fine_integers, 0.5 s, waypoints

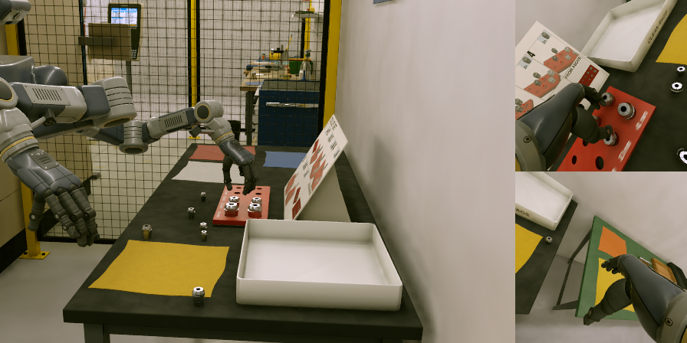R 359 -393 213, 0 0 -100, 96 -28 0, 96, tips 15 -12 123, 21 106 124, 4 106 125, -13 107 122, -28 104 102. L 594 258 92, 1 0 -100, -88 48 -1, 42, tips 15 -18 124, 23 -75 126, 7 -75 126, -10 -40 66, -21 -39 60. Base. Camera 721 -1202 554, -5 96 -27, 100 6 2
35924,-39323,21312,25130,18783,9,9600,1496,-1204,12306,2111,10565,12424,395,10633,12532,-1255,10668,12163,-2814,10436,10223,59354,25772,9218,-15963,26941,-10,4163,1536,-1841,12431,2339,-7501,12568,670,-7506,12558,-977,-4011,6598,-2138,-3883,5956,0,0,0

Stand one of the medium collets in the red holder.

35958,-39327,21311,25126,18782,12,9600,1492,-1200,12307,2112,10562,12425,393,10631,12533,-1256,10666,12164,-2815,10434,10224,43539,13236,9313,-15632,27231,-48,4135,1526,-1863,12429,2342,-7488,12568,673,-7499,12561,-980,-4012,6574,-2117,-3885,5960,-18,6,0
